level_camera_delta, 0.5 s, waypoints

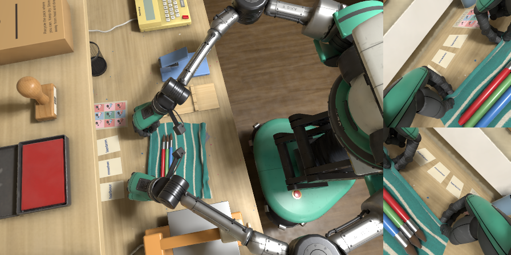R -139 876 311, 0 100 -1, -96 0 -29, 0, tips 16 42 123, 24 54 125, 7 54 124, -10 40 63, -21 39 57. L -139 876 133, 0 100 1, 96 0 -28, 0, tips 16 -39 123, 24 -54 125, 6 -52 124, -10 -40 64, -21 -39 58. Base. Camera 1651, 0 94 35, 100 0 0

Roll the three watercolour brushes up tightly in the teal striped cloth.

R536470500500500500500t500507498i499496499m499497499r500500496l500500497 L535469501500499501500t500494498i499504498m500504498r500500494l500500496 B500500500
